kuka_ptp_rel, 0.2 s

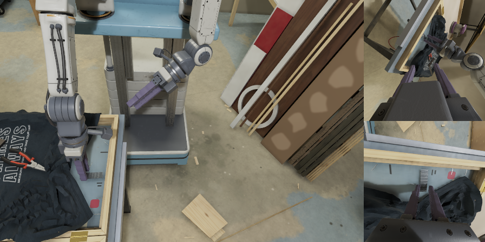R joints 0 59 86 0 26 90, 820 -182 26, 17 0 -98, 98 0 17, 22. L joints -7 39 135 118 54 -61, 667 -35 160, 36 -76 -55, 56 -29 77, 50. Torso joints 809. Camera 1173 7 702, -63 13 -77, 9 99 10

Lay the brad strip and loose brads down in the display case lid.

R: PTP_REL {A1 0.02, A2 -0.47, A3 0.96, A4 0.00, A5 -0.49, A6 -0.01}
